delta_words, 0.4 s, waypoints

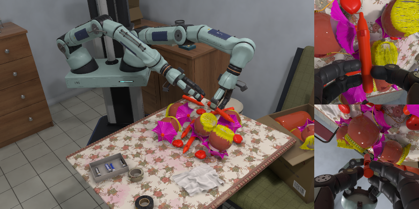R 134 661 1193, 70 45 -55, 35 46 82, 8, tips 0 -16 176, 15 15 178, -15 14 178. L 199 706 1143, -44 89 -14, -46 -36 -81, 14, tips 0 18 158, 15 -18 159, -15 -18 160. Camera 1562, -4 50 86, 100 8 0

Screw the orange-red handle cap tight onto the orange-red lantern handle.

R right 1 up 1 away 1 tipnear 30 ccw 19 tipleft 24 close 8t500519491i500485494m500485493 L right 0 close 14t500490495i500511494m500509495
